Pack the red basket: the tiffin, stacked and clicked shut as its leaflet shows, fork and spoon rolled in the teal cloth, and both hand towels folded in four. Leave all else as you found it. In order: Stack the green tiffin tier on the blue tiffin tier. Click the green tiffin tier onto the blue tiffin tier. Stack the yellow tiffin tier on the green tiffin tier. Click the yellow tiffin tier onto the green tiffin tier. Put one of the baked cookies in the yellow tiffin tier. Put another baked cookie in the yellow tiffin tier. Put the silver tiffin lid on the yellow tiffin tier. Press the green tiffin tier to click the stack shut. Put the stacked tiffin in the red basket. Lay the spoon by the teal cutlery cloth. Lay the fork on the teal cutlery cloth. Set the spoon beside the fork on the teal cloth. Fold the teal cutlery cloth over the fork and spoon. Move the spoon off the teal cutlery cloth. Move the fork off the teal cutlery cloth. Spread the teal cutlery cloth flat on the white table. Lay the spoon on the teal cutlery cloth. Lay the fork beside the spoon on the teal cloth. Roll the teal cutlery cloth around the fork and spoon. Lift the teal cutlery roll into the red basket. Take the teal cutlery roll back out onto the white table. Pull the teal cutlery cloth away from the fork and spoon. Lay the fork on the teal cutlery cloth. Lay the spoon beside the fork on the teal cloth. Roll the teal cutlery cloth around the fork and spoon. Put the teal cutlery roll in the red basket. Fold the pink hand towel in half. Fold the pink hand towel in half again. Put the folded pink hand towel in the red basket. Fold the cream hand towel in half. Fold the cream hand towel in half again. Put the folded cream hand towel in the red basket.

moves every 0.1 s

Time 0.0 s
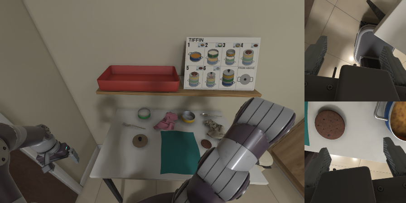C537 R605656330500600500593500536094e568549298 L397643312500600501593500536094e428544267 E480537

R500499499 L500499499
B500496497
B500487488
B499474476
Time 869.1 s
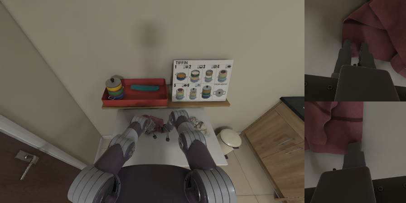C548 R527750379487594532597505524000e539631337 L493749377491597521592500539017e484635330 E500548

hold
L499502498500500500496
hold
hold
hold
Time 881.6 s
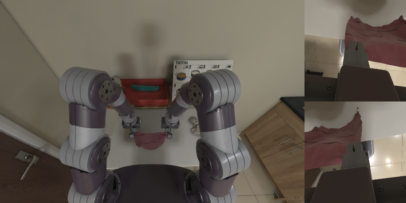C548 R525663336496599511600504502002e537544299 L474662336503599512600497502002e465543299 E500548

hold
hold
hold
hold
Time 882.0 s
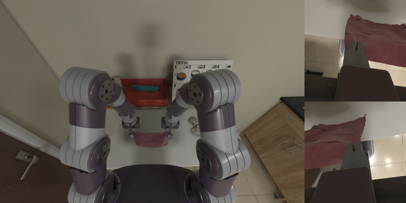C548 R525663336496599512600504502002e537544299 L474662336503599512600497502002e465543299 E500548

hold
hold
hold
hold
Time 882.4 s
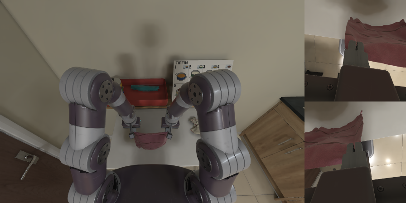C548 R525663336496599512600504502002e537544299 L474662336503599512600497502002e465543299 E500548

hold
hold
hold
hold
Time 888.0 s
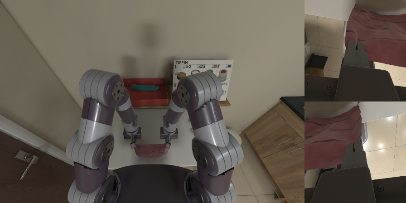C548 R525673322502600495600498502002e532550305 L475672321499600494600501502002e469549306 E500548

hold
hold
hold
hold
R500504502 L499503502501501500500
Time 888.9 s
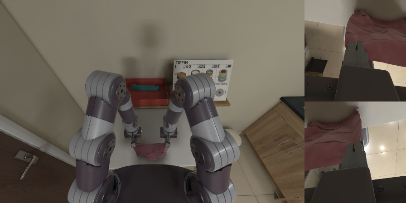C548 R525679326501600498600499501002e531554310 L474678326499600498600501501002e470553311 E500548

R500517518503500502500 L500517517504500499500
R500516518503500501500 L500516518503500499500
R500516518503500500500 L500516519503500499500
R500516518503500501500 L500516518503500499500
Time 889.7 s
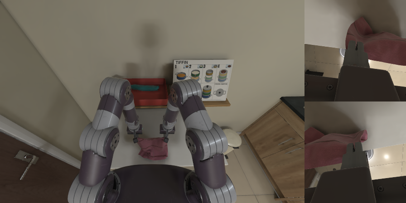C548 R525694342498600505600502501002e531569322 L474693341501600506600499501002e470568323 E500548

R500517517503500501500 L499517517503500500500
R501517517503500500500 L499517517503500500500
R501517517503500500500 L500517517503500500500
R500517518503500501500 L500517518504500500500
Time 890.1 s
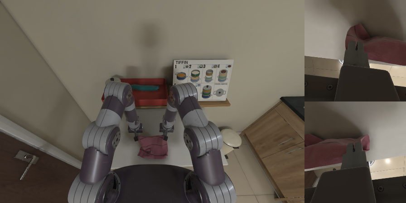C548 R525701350497600509600502501002e531577327 L474700349502600510600498501002e469576328 E500548

R500517517503500501500 L500517517504500500500
R500517517503500501500 L500516517503500500500
R500517517504500501500 L500517517503501500500
R500517517504500501500 L500517518504500500500
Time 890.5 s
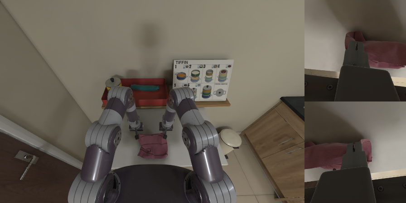C548 R524709357497599513600503502002e532585331 L474708357503599513600497501002e469584331 E500548

R501517517 L500516517504500500500
R501513514502500500500 L500513514
R500509510502500500500 L500509509502500500500
R500504504 L500504504
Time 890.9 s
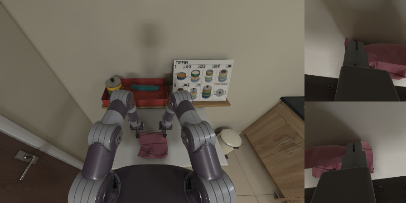C548 R525715363496599516600504502002e532592333 L474714363503599517600497501002e468591333 E500548

Re501503501 Le499504495
R500498499501501500500
hold
hold
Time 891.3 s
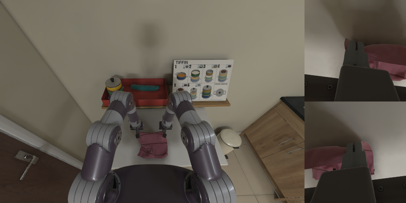C548 R525716364496598517600504501002e532593334 L474714363503598518600497501002e468592332 E500548

hold
hold
hold
R499493495500500500500 L500493495
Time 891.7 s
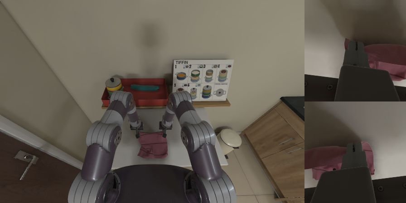C548 R525716364496599517600504501002e532593333 L474714363503598518600497501002e468592332 E500548

R499487490499500500500e499494499 L500487490499500501500e500489492
R499480484497500499500 L501479484497500501500
R499474480497500499500 L501475480496500501500
R500471478497500499500 L501472478496500501500
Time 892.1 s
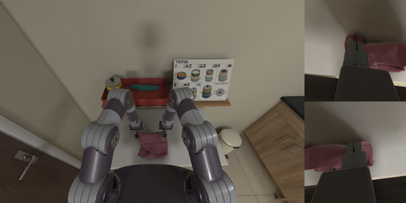C548 R524707358496599514600503501002e532584330 L474706358503599515600497501002e468584328 E500548

R500472477496500499500 L500472477496500501500
R500472478496500499500 L500472478496500501500
R499472478496499499500 L501472478496500501500
R499472478496500499500 L501472478496500501500
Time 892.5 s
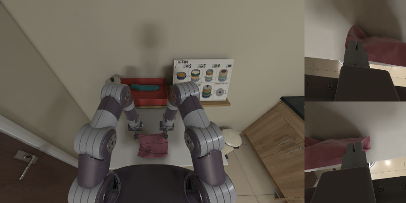C548 R525696350497600510600502502002e532572325 L474695349502600510600498501002e469572322 E500548

R500471477496500499500 L501471478496500501500
R500469478497500499500 L500469478496500501500
R500469478497500499500 L500469478496500501500
R500470478496500499500 L500470478
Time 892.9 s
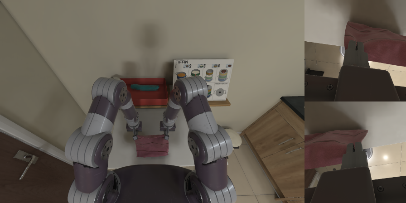C548 R525683341499600505600501502002e532560316 L474682340500600505600500502002e468560314 E500548

R500472477496500499500 L500472477497500500500
R500476476496500499500 L500476476496500501500
R500480474496500499500 L501480474495500501500
R500484470494501498500 L501483470494501502500
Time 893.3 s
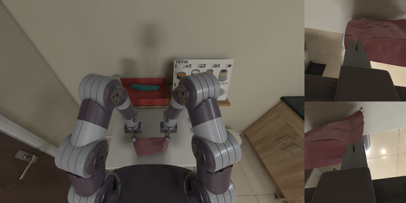C548 R525673331500600500600500502002e533551307 L474672331500600500600500502002e468551305 E500548

R500487468493501497500 L500487468492500503500
R500491472493500497500 L500491472493500503500
R500495478494500498500 L500494478495500502500
R500498487 L500497488497500501500
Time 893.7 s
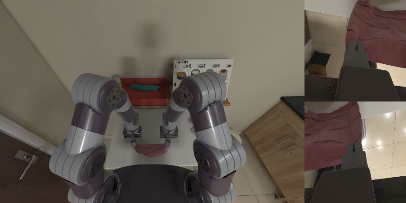C548 R525669320504600491600496502002e532547302 L474668319496600491600504501002e468548300 E500548

L500499495498500500500
hold
hold
hold
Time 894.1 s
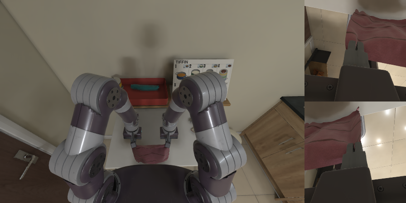C548 R525669319504599490600496502002e532547302 L474668318496599489600504502002e468547299 E500548

hold
hold
hold
hold
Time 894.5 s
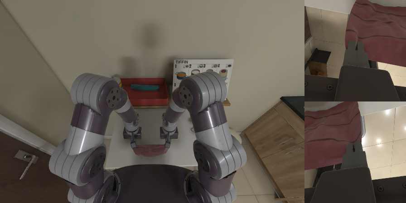C548 R525669319504599490600496502002e532547302 L474668318496599490600504501002e468547299 E500548

hold
hold
hold
hold
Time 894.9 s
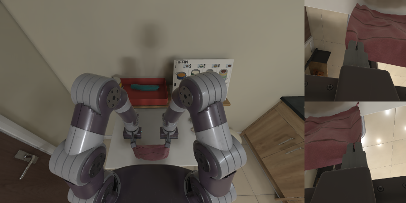C548 R525669319504599490600496502002e532547302 L474668318496599490600504501002e468547299 E500548

hold
hold
hold
hold
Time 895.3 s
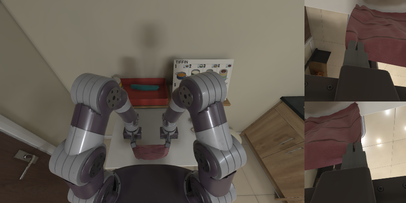C548 R525669319504599490600496502002e532547302 L474668318496599490600504501002e468547299 E500548

hold
hold
hold
hold
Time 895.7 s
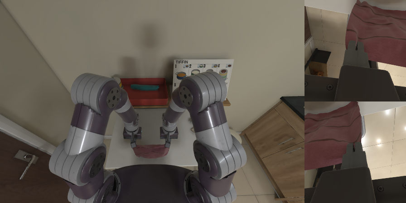C548 R525669319504599490600496502002e532547302 L474668318496599490600504501002e468547299 E500548

hold
hold
hold
hold
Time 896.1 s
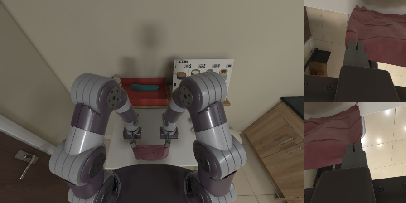C548 R525669319504599490600496502002e532547302 L474668318496599490600504501002e468547299 E500548

hold
hold
hold
hold
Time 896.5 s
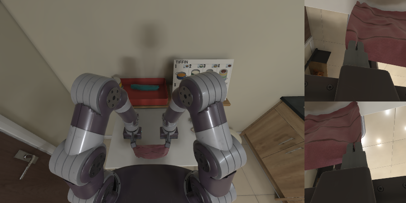C548 R525669319504599490600496502002e532547302 L474668318496599490600504501002e468547299 E500548

hold
hold
hold
hold
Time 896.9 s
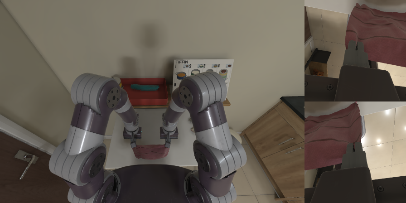C548 R525669319504599490600496502002e532547302 L474668318496599490600504501002e468547299 E500548

hold
hold
hold
hold
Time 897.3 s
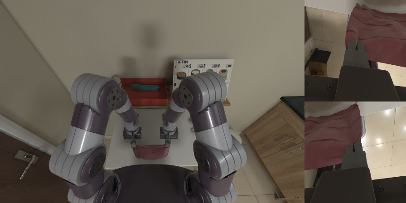C548 R525669319504599490600496502002e532547302 L474668318496599490600504501002e468547299 E500548

hold
hold
hold
hold
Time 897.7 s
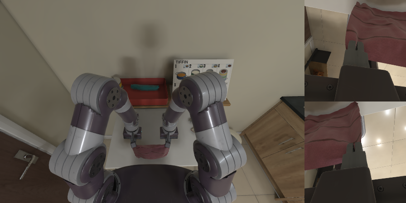C548 R525669319504599490600496502002e532547302 L474668318496599490600504501002e468547299 E500548

hold
hold
hold
hold
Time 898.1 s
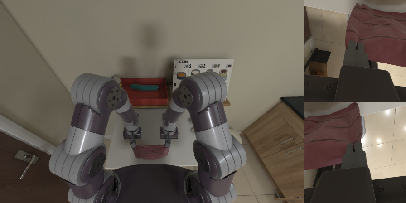C548 R525669319504599490600496502002e532547302 L474668318496599490600504501002e468547299 E500548

hold
hold
hold
R501503499e497500509 L500503499501500500500e503500509
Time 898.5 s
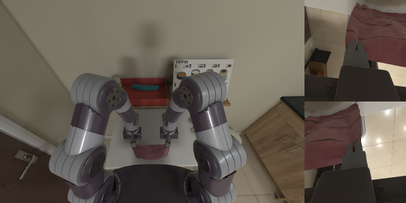C548 R525669319504599490600496502002e532547302 L474668318496599490600504501002e468547299 E500548

R501508499501500500500 L500508499
R500514500502500501500 L500515500502500499500
R500518502502500501500 L500519502502500498500
R500519509503500501500 L500520509503501498500
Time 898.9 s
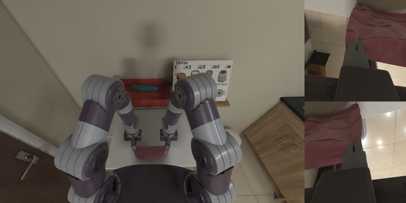C548 R525677320503600492600497502002e530553307 L474676319497600491600503502002e470553305 E500548

R500521517504500501500 L500521517504501499500
R500518524504500502500 L500519524504500499500
R500515528504500502500 L500515528505500499500
R500512532505500502500 L500512531505500499500
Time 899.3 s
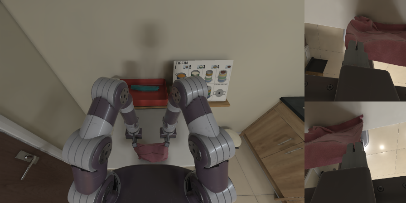C548 R525685329501600496600499502002e530560315 L474684328499600497600501501002e470560313 E500548

R501511532505500501500 L500511532505500498500
R500512531505500501500 L500512531505500498500
R500514529505501501500 L499514529506500499500
R500515527506501501500 L500515527506500499500
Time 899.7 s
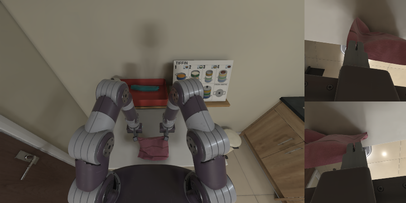C548 R525691342499600503600501502002e531567321 L474690342501600503600499501002e469567319 E500548

R500516525506500501500 L500516524505500499500
R500517523505500501500 L500518522505500499500
R500518520504500501500 L500519520505500499500
R500519519504500501500 L500519519504500499500
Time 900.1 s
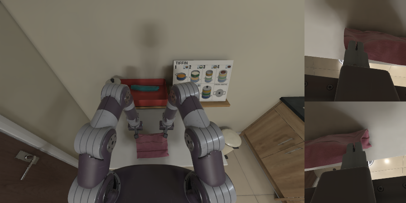C548 R525698352498600509600502502002e532575326 L474697352502599510600498502002e468575324 E500548

R500519518504500501500 L500519517503500500500
R500520517503500501500 L500521516503500500500
R500521516503500501500 L500522515503500500500
R500522514503500501500 L500522514503500499500
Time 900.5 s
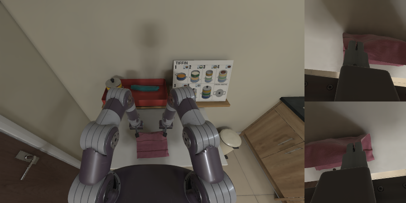C548 R524707360497599513600503502002e532584331 L474707359502599514600497501002e468585329 E500548

R501522512503500501500 L500521513503500499500
R500518509503500500500 L500518509503500500500
R500513506 L500513506
R500506502 L500506502
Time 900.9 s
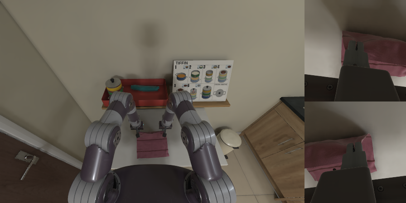C548 R524715365496599516600504502002e532593333 L474715364503599517600497501002e468593331 E500548

R500502499 L500501500501500500500
R500499498501500500500
hold
hold
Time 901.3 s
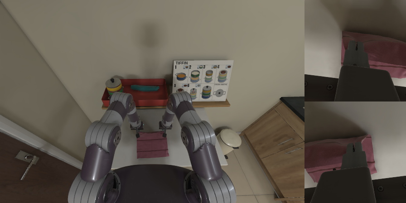C548 R525716365496598517600504502002e532593333 L474715364503598517600497502002e468593332 E500548

hold
hold
R500503496 L501503495
R501507493499500500500 L502507490
R502512488499499500500 L503512484499499500500
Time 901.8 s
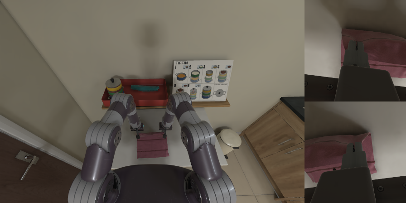C548 R525718364496599516600504503002e532595333 L474717363503598517600496502002e468594331 E500548

R502516484499498500500e500507500 L503515480498498499500e505511504
R502518481499498500500 L504517477498498499500
R502518480499498500500 L504517476499498499500
R503517478 L503518474
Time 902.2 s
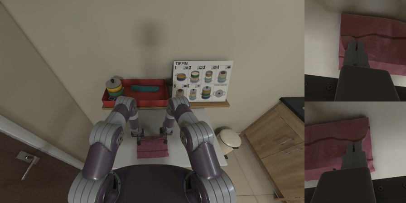C548 R526726357496599515600503505002e532601334 L475725354504599515600496505002e471601332 E500548

R503516476499499499500 L503516474499499500500
R502516476499499499500 L502516473499499500500
R502516477499499500500 L502516474499499499500
R502517478 L502517476499499499500
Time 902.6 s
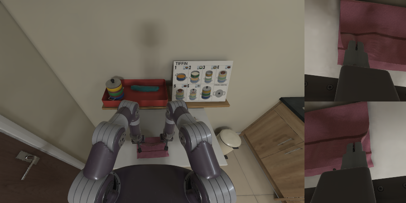C548 R527734346496599513600503507002e531607334 L477733342504599514600495506002e473607332 E500548

R502517479500499500500 L502517477
R501517480e496518502 L502516479
R501517481 L502516480500500499500
R501516482 L501516482
